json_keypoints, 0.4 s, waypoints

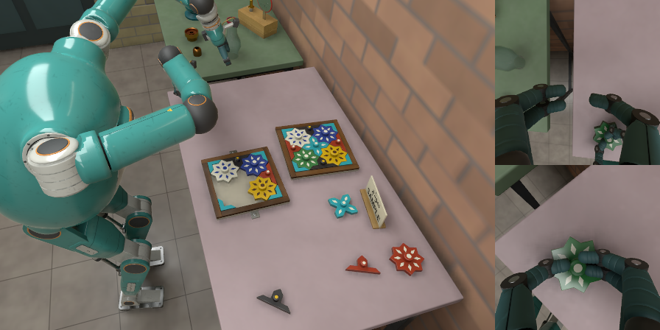R 354 246 853, 24 23 -95, 87 -48 10, 14, tips 0 -18 129, 12 9 127, -12 16 130. L 477 334 965, 30 15 -94, 10 -99 -12, 30, tips 0 24 129, 12 -23 131, -12 -23 130. Camera 386 -784 1742, 9 63 -77, 99 -14 1
{"right": {"points": [326.1, 218.9, 966.8, 339.7, 254.2, 851.7, 369.1, 238.1, 855.1], "thumb": [0.0, -18.1, 128.7], "index": [11.5, 9.1, 127.5], "middle": [-11.5, 16.3, 130.0]}, "left": {"points": [441.3, 316.4, 1078.0, 479.9, 309.7, 961.9, 474.7, 359.1, 968.1], "thumb": [0.0, 24.2, 129.3], "index": [11.5, -23.0, 130.5], "middle": [-11.5, -22.9, 130.2]}}

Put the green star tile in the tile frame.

{"right": {"points": [330.4, 194.7, 985.0, 350.2, 226.4, 870.5, 367.8, 216.4, 872.6], "thumb": [0.0, -6.0, 123.1], "index": [11.5, 4.1, 126.5], "middle": [-11.5, 3.1, 124.8]}, "left": {"points": [441.4, 316.6, 1077.9, 480.0, 309.9, 961.7, 474.8, 359.2, 967.9], "index": [11.5, -22.5, 130.4], "middle": [-11.5, -22.9, 130.0]}}
